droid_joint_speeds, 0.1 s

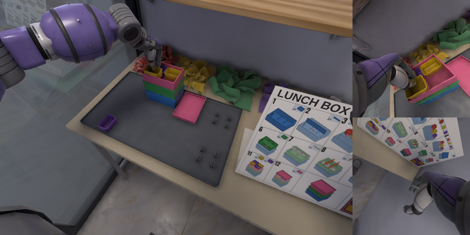R joints -12 147 23 132 114 -79 71, 261 -272 281, -79 -26 -55, 60 -48 -64, 46, tips 15 16 124, 21 78 125, 4 78 125, -12 79 122. L joints 87 59 -73 89 57 -55 35, 593 322 162, -1 2 -100, -100 1 1, 0, tips 15 -40 124, 24 -52 125, 7 -53 126, -11 -43 56. Torso joints 467. Base. Head 24 54. Camera 136 30 565, 54 24 -81, 41 -91 0

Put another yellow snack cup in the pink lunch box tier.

[-0.01, 0.00, 0.00, -0.01, 0.00, 0.00, -0.01, 0.52, 0.000, 0.000, 0.000, 0.000, 0.000, 0.000, 0.000, 0.000, 0.000, 0.000, 0.000, 0.000, -0.04, -0.03, -0.01, -0.05, -0.03, 0.05, 0.00, 1.00, 0.000, 0.000, 0.000, 0.000, 0.000, 0.000, 0.000, 0.000, 0.000, 0.000, 0.000, 0.000, 0.000, 0.000, 0.000, 0.00, 0.00, 0.00]
